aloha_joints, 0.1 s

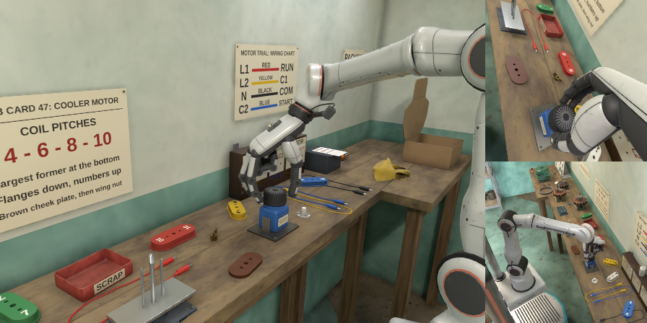R joints 41 0 105 9 77 -98, 477 -230 104, -12 -4 -99, 90 41 -12, 64, tips 22 24 176, 34 109 178, 8 109 178, -14 57 90, -31 56 80. Torso joints 307. Camera 267 637 448, 31 -91 -29, -94 -33 2
[0.720, 0.000, 1.839, 0.152, 1.340, -1.704, 0.47, 0.022, 0.024, 0.176, 0.034, 0.109, 0.178, 0.008, 0.109, 0.178, -0.014, 0.057, 0.090, -0.031, 0.056, 0.080, 0.307]

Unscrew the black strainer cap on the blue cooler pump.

[0.694, -0.095, 1.941, 0.159, 1.122, -1.311, 0.47, 0.022, 0.024, 0.176, 0.034, 0.108, 0.178, 0.008, 0.109, 0.178, -0.014, 0.057, 0.093, -0.031, 0.056, 0.082, 0.307]
